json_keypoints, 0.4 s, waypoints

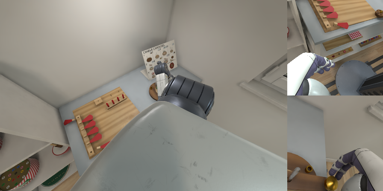R 180 -607 929, 0 0 -100, -75 -67 0, 27, tips 13 26 124, 24 69 125, 6 69 125, -10 43 56, -22 41 51. L 151 333 1006, -57 -37 -74, -79 49 37, 96, tips 15 12 123, 21 -106 124, 4 -106 125, -13 -107 122, -28 -104 102. Base. Head -58 55. Camera 88 -61 1521, 30 -49 -82, -85 -53 0
{"right": {"points": [180.6, -607.2, 1048.8, 197.8, -591.3, 928.7, 162.5, -622.9, 928.8], "thumb": [12.9, 26.2, 123.7], "index": [24.3, 68.5, 125.0], "middle": [6.3, 68.6, 125.1], "ring": [-10.4, 43.3, 55.5], "little": [-21.9, 41.5, 51.0]}, "left": {"points": [219.7, 376.5, 1094.5, 105.4, 361.2, 1027.6, 197.0, 304.2, 984.9], "thumb": [15.1, 12.0, 123.1], "index": [21.1, -105.7, 124.2], "middle": [4.0, -106.2, 125.3], "ring": [-12.5, -106.9, 121.5], "little": [-28.1, -104.4, 102.2]}, "base": [0.0, 0.0, 0.000], "head": [-1.013, 0.958]}

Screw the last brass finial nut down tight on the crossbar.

{"right": {"points": [180.1, -607.1, 1049.0, 196.9, -588.4, 929.0, 162.6, -625.6, 929.0], "thumb": [13.8, 23.7, 123.7], "index": [24.3, 69.0, 125.0], "middle": [6.3, 69.0, 125.1], "ring": [-10.4, 41.1, 61.3], "little": [-21.4, 39.9, 55.7]}, "left": {"points": [220.0, 376.6, 1093.8, 105.8, 361.3, 1026.9, 197.4, 304.3, 984.1]}, "base": [-0.3, -0.5, 0.000], "head": [-1.011, 0.958]}
